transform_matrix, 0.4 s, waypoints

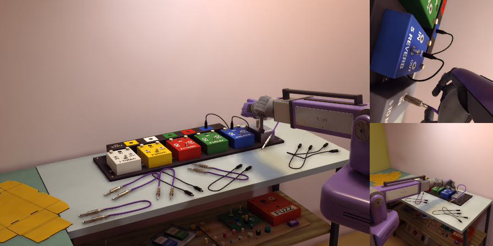R 689 -374 118, 10 -88 -47, 99 12 0, 10, tips 17 28 104, 18 68 105, 6 36 87, -9 32 79, -18 32 70. Base. Camera -338 1301 797, 61 -72 -34, -77 -64 -2
matrix: -0.055 0.993 0.101 0.689 0.470 0.115 -0.875 -0.374 -0.881 -0.001 -0.473 0.118; gripper: 0.010; thumb: 0.017 0.028 0.104; index: 0.018 0.068 0.105; middle: 0.006 0.036 0.087; ring: -0.009 0.032 0.079; little: -0.018 0.032 0.070
base: 0.000 0.000 0.000

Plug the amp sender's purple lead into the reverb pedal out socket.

matrix: -0.159 0.971 0.177 0.664 0.661 0.238 -0.712 -0.375 -0.734 0.004 -0.679 0.132; thumb: 0.018 0.027 0.104; middle: 0.006 0.036 0.086; ring: -0.009 0.031 0.078; little: -0.018 0.032 0.071
